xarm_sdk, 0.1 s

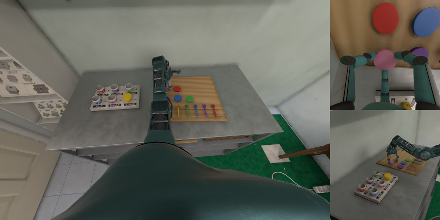R 674 -143 51, 0 -1 -100, -78 62 -1, 50, tips 0 -34 152, 29 17 152, -29 17 152. Base. Camera 98 -16 639, 53 -11 -84, -21 -98 0
arm.set_servo_cartesian([674.5, -142.7, 50.6, -179.6, -0.4, -128.3])
arm.set_gripper_position(290)
arm.move_thumb(0.0, -33.8, 152.2)
arm.move_index(28.9, 16.7, 152.0)
arm.move_middle(-28.9, 16.7, 152.2)
base.move(0.0, 0.0, 0.0)

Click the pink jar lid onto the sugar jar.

arm.set_servo_cartesian([687.1, -90.7, 70.0, -179.4, -0.9, -122.9])
arm.set_gripper_position(204)
arm.move_thumb(0.0, -15.6, 145.5)
arm.move_index(6.5, 3.8, 141.4)
arm.move_middle(-5.8, 3.7, 141.4)
